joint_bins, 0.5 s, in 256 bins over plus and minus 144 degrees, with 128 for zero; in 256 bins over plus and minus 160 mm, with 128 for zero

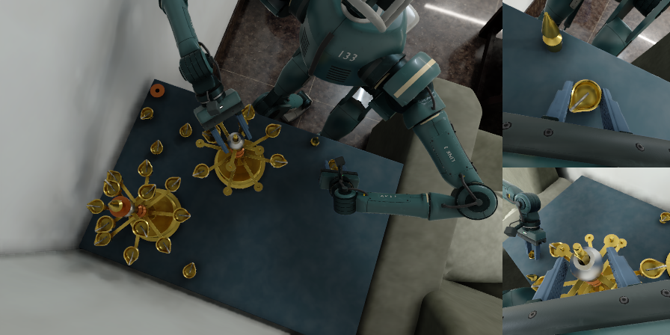R joints 105 37 -87 102 -63 50 -16, 465 22 278, 14 76 -64, 98 -18 0, 58. L joints 93 76 -115 123 -60 75 -103, 245 239 27, -48 -43 -77, -66 75 -1, 39. Torso joints 238. Base. Camera 596 225 1120, -13 -15 -98, -74 68 0

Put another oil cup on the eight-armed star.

131 133 129 129 129 132 130 134 131 128 132 128 132 132 131 68 128 128 128 128
